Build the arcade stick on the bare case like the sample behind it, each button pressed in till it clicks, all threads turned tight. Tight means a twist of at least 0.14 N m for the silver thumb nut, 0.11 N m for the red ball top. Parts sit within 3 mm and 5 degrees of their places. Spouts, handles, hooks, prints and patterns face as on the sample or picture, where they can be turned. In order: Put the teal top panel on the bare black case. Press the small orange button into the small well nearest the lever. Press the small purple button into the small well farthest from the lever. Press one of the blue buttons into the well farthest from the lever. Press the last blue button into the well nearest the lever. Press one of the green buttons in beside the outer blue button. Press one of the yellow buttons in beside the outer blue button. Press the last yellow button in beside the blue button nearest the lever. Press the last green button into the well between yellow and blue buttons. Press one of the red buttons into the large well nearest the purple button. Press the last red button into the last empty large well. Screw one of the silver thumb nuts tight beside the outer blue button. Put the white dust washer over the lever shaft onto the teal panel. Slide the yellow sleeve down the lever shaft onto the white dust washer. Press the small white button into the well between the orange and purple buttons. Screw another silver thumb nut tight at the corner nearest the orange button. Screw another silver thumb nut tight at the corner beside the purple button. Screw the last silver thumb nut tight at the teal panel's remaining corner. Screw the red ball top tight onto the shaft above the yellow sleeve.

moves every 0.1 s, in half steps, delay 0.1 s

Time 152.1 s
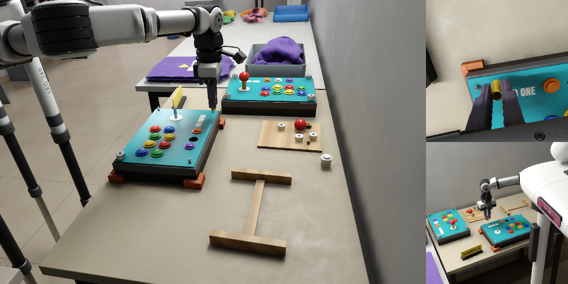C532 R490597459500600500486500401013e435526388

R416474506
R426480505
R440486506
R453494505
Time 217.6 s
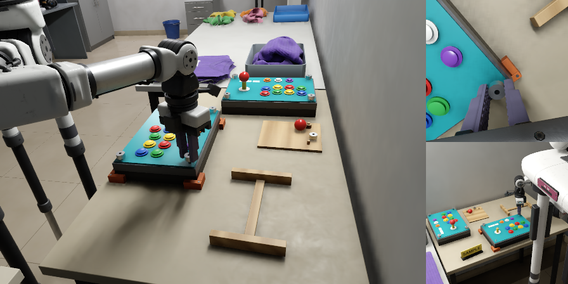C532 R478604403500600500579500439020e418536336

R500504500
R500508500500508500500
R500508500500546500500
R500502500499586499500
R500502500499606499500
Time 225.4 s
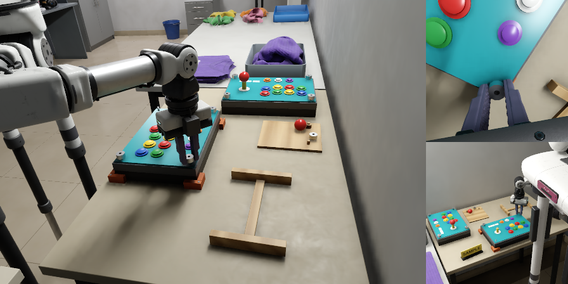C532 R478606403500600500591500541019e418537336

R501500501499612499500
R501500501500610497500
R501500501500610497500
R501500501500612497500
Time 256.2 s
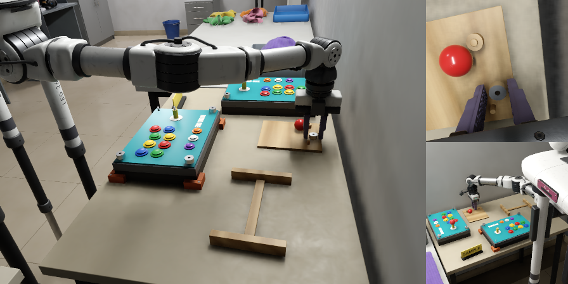C532 R561617440500600500598500480028e480550402

hold
hold
hold
hold
hold
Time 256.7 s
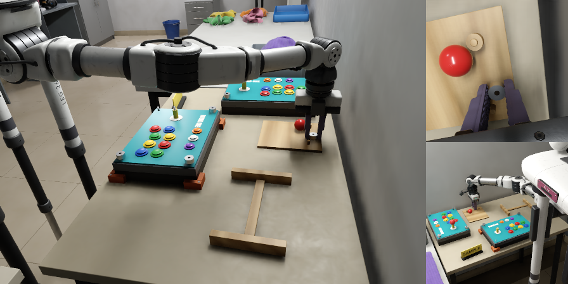C532 R561618440500600500598500480020e480550402

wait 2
R496476501500492500500
R487454504500484500500
R468440510500474500500
R445440518500468500500
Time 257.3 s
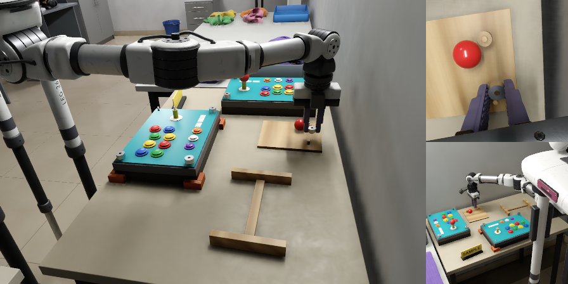C532 R559611441500600500599500488020e479547400

R428452523500464500500
R415466526501464501500
R410480529501464501500
R408488530501464501500
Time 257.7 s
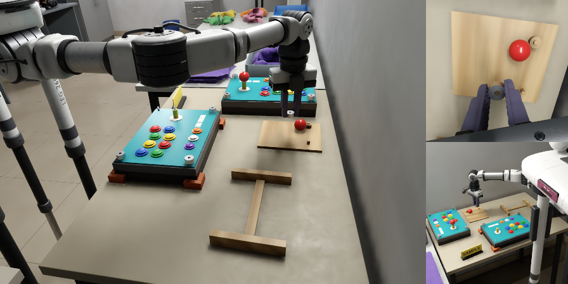C532 R543602446501600500599499515020e475541388

R408490530500464503500e480502461
R408490530500462503500e483502467
R408490530501462501500
R408492530500464500500
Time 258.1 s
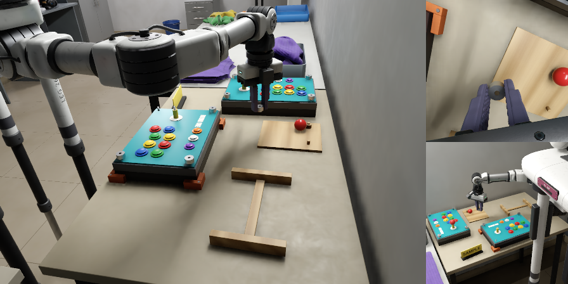C532 R522599453501600500591499542020e471540379

R408492530499464501500
R408490530500464503500
R408490530501464501500
R408490530500462500500
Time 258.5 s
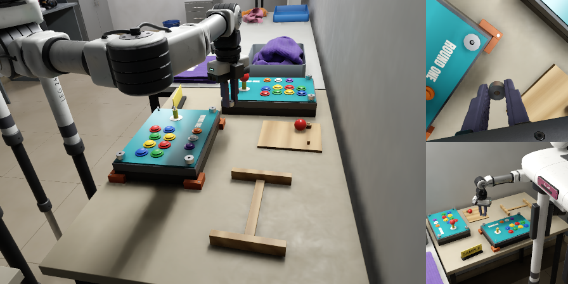C532 R502597459500600500576500565020e469539375

R408488530499462501500
R408490530500464503500
R408490530501464501500
R408490530501464501500
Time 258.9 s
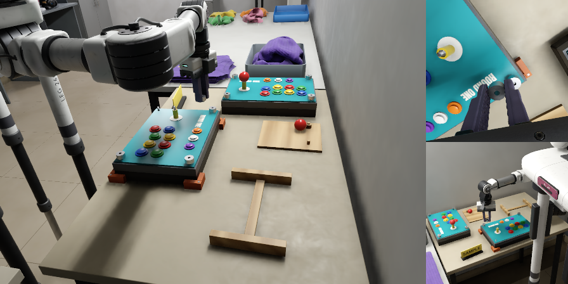C532 R482595465500600500555500583020e469537375

R410490532500464500500e514502527
R410492532500464500500
R412498529500466503500
R421504526500468503500
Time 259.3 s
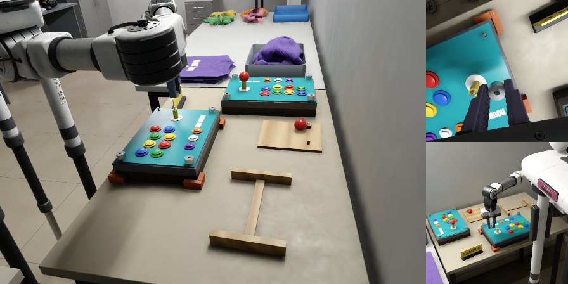C532 R462593472501600500530500595020e472537381

R435514521500474500500
R453520516500480500500
R473522509500488500500
R487520504
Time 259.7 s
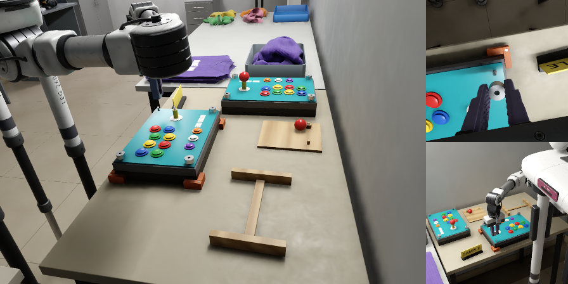C532 R449597476500600500512500599020e476537389

hold
hold
R503500500
hold
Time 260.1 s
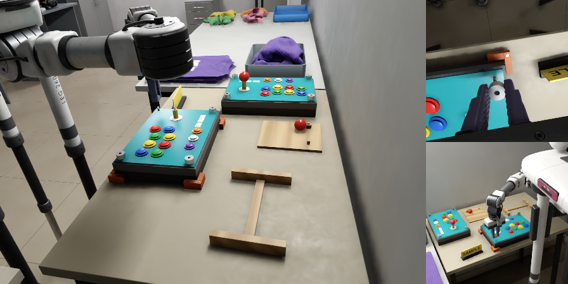C532 R448599476500600500512500599020e476538390

hold
hold
R500508497
R500514494
R499516496
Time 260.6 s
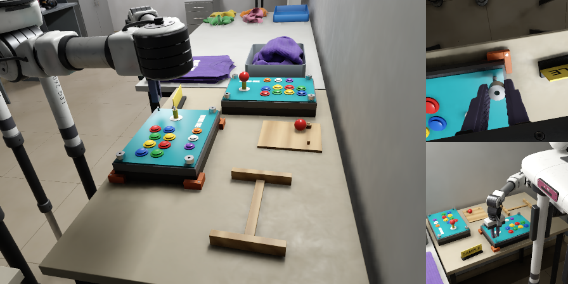C532 R448599476500600500512500599020e476539390

R499514499
R499514499
R500512500
R500510500
